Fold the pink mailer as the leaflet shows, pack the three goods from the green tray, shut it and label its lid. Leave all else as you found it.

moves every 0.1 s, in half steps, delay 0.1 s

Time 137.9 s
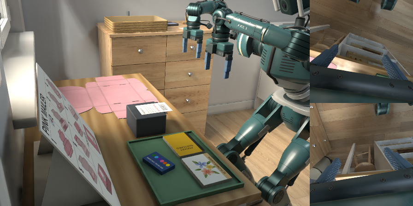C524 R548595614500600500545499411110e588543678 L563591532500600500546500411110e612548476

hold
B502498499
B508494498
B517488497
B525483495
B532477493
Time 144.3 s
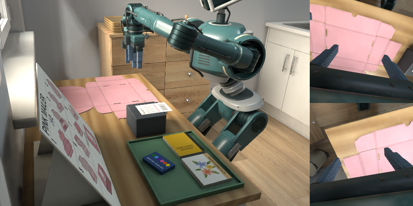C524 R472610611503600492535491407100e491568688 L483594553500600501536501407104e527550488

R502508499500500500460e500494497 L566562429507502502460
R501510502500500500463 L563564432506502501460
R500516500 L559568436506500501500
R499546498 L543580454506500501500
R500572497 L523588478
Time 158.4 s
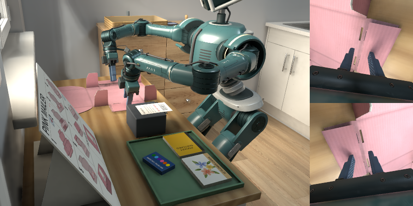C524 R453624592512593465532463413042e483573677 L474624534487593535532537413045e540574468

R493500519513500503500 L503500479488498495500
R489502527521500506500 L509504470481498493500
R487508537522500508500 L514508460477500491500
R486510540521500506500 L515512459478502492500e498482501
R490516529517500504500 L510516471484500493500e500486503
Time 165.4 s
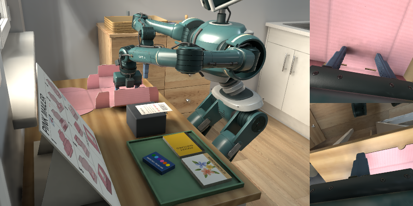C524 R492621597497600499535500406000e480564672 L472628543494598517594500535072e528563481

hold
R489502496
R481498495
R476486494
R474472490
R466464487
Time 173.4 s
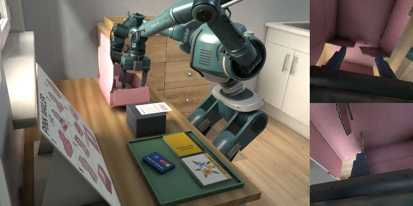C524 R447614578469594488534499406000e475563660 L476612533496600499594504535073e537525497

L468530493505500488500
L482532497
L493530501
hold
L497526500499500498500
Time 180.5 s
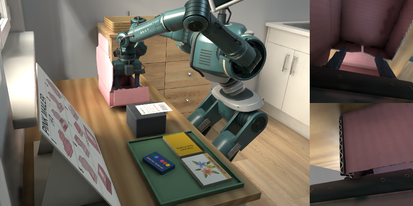C524 R450625581439576476536499407009e478569669 L473614533499600500594501535072e533530497

hold
hold
R492530506
R494514502
R494508499
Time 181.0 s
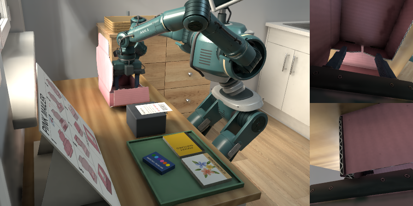C524 R450625581440576476536499407009e478568668 L473614533499600500594501535072e533530497

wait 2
R494510499
R493516501
R494526502
R493538504
R493548504
R493550504
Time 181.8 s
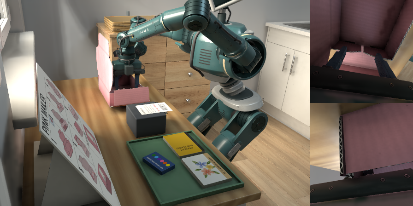C524 R450625581440576476536499407009e478569668 L473614533499600500594501535072e533530497

hold
hold
R491552508501504502504
R489552512
hold
R489548512
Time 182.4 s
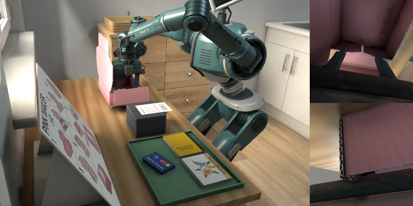C524 R451625581441577476536499407013e478569668 L473614533499600500594501535072e533530497

R488546510501504507500
R488546510501504507497
hold
hold
hold
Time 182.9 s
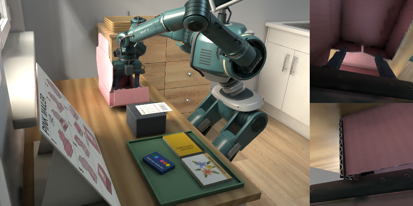C524 R451626581442578476536499407011e478569669 L473614533499600500594501535072e533530497

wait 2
R489524506503504510497
R491504502506504511500e493496482
R490500500507504512500
R492498499507504512497
hold
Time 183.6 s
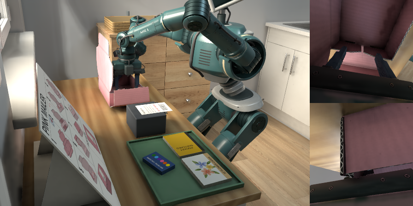C524 R451625581441578478537502407009e478567667 L473614533499600500594501535072e533530497

R490504500
R491514502
R490524503
R488534507
R488546510506506511500
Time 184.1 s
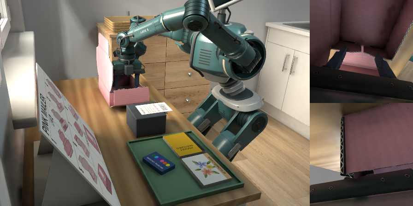C524 R451625581441578478537501407009e478568668 L473614533499600500594501535072e533530497

R488548510
R488550510
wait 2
R491528505502506509503 L500516500
R493508501498506507500 L501506502
R494500499 L501502502
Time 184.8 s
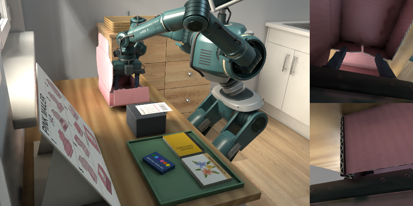C524 R451625581441578478536501407012e478568668 L473614533499600500594501535072e533530497

R495496497 L501500502
R495498497
Re497494490
R497504500500502503497
R498504501
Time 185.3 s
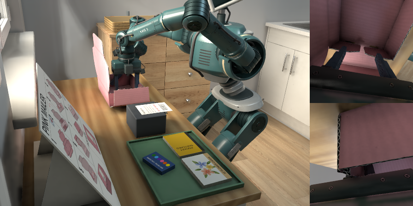C524 R450624581438576478535501406011e477567667 L473613533500600500594500535072e533530497

hold
hold
R498504501501502502500
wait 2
R497508503
R495512504504502502500 L501508502
R494520505
R494528508
R493542511
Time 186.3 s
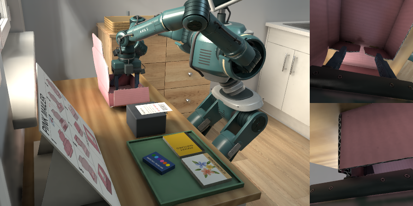C524 R450624581438575478535502406011e477568667 L473613533500600500594500535072e533530497

R493552514 L500510500
R493552514 L500510500
hold
hold
hold
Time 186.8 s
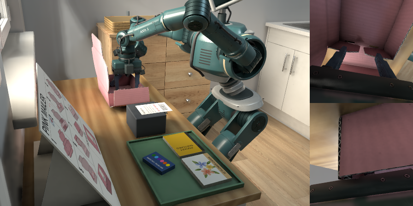C524 R450625581439577478535502406011e477568667 L473613533500600500594500535072e533530497

hold
R492536509 L498494501500500500474
R492530506 L498478501500504500500
R492528506 L496464495503522503500e513500479
L494462489507544505500e515516456
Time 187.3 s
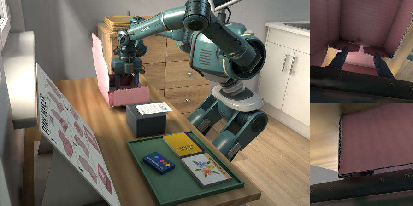C524 R451626581440577479535502406011e477568667 L474610533500600500595500532055e535529495

L493464482509566508500e518524446
L491466479510580509500e519524448
L494470474510584509500e522524451
L499476464510586512500e526526447
L513490450507584515500e537528441
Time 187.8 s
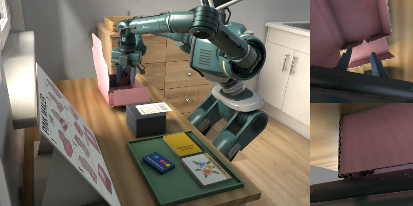C524 R450626581440578479535502406011e477568667 L473600527495599511594509468046e540536481

L524502436504586517500e548534432
L531508428503586516500e553538432
L531514430502582514500e551538442
L524540444499560511500e538536458
L515570459497534505500
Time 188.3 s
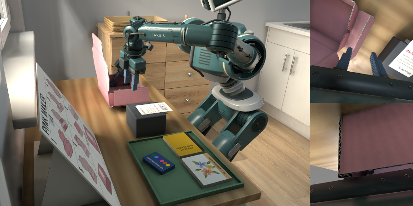C524 R451626581440578479535502406010e477568667 L480601510492598520545521413046e553545466

L503594485494516499500
L495600507495504497500
L491564520503500500500
L489522522512500505500
L486492524525500511500
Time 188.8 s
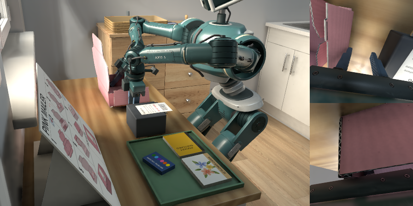C524 R450626581440578479535502406010e477568667 L481620509492598520536522409045e551554464

L486488533534500513500e522520482
L484488540540500514500
L480488545540500514500
L480490548539500512500
L480492545533500512500
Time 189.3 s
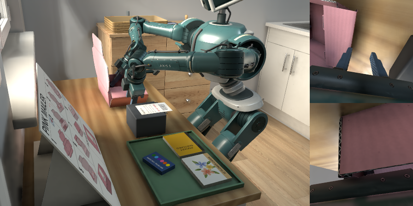C524 R450626581440578479535502406010e477568667 L477616518481585549531553421045e555561459

L482490544526500510500
L480486542519498507500
L482484544507500502500
L482488541492500496500
L484496534478500495500e459454532
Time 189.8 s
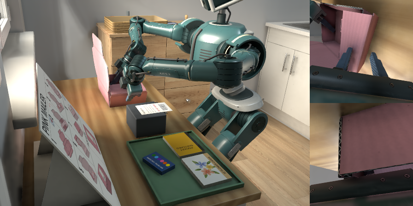C524 R450626581440578479535502406010e477568667 L473613529476575562527566430046e551563461

L488506526471498496500
L491512518465498498500
L493516511460498499500
L497518505459496498500
L497518503459496498500
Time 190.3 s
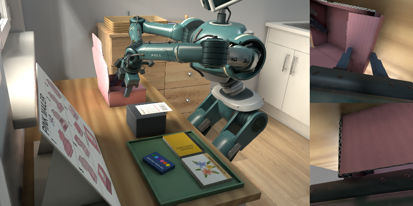C524 R450626581440578479535502406010e477568667 L471614534477590536530542414046e542550471

L498518501460496499500e469450554
L497518500460494499500
L497516500460492502500
L496516498464492504500
R492528506 L497514497478496502500
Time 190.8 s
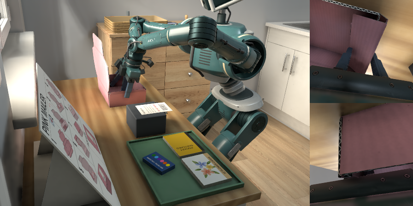C524 R450626581440578479535502406010e477568667 L471617535475597500535509407046e534538486

L496510495492498499500
hold
hold
L489510486492498509463
L481514474484498521500
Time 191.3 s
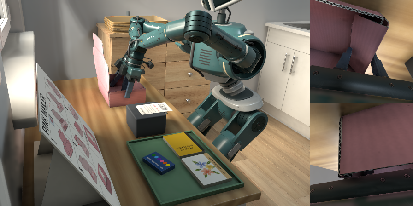C524 R450626581440578479535502406010e477568667 L471618534474596494536504407046e534537488

L483516470479498528500
L490518475482498528500
L494516484485498528500
L495518481485498526500e493510501
L494522484485498526500
